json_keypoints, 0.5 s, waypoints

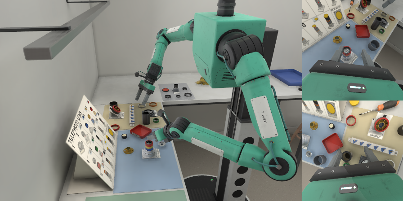R 430 -230 144, 44 21 -87, 43 -90 0, 73. L 379 111 122, 43 -67 -60, -84 -54 0, 60. Base. Camera 482 1045 776, -8 -89 -44, -100 10 -1
{"right": {"points": [376.9, -255.8, 248.0, 410.3, -188.2, 143.8, 450.0, -272.1, 143.4]}, "left": {"points": [326.9, 192.0, 194.4, 345.1, 89.9, 122.0, 412.3, 132.9, 122.2]}, "base": [0.0, 0.0, 0.000]}

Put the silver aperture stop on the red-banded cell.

{"right": {"points": [376.9, -256.3, 247.8, 410.3, -188.6, 143.6, 450.0, -272.5, 143.2]}, "left": {"points": [304.2, 153.1, 157.8, 295.9, 50.6, 84.1, 371.6, 75.7, 83.9]}, "base": [0.1, -0.1, 0.000]}
